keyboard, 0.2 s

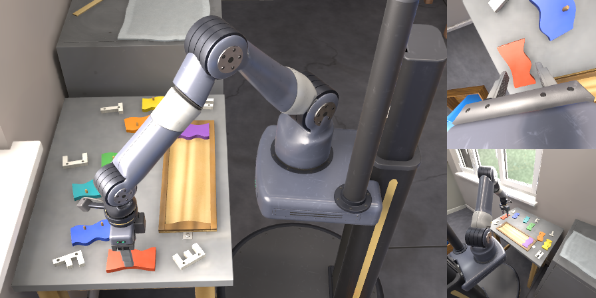R -218 1030 718, 0 100 0, -5 0 100, 60. Base. Camera 1921, 0 70 71, 100 0 0

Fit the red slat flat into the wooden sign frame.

> a1 f12 s1
